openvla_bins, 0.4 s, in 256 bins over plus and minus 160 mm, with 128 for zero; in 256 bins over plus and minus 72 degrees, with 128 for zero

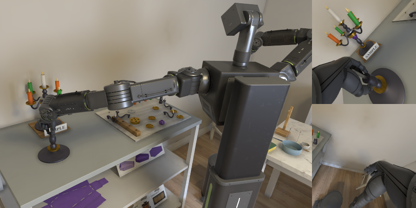R 525 -243 1498, -8 91 41, -24 -42 87, 81, tips 13 -10 103, 18 89 104, 3 90 105, -11 90 102, -24 88 86. L -469 132 1078, -7 92 40, 61 35 -71, 28, tips 13 -19 104, 20 -60 105, 5 -60 105, -8 -33 52, -18 -33 47. Base. Camera 1543, 9 -91 -42

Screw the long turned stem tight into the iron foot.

128 128 128 128 128 128 255 128 128 128 128 128 128 128 128 128 128 128 128 128 128 128 128 127 128 132 84 108 86 128 128 128 128 128 128 128 128 128 128 128 130 128 128 128 128 128 128
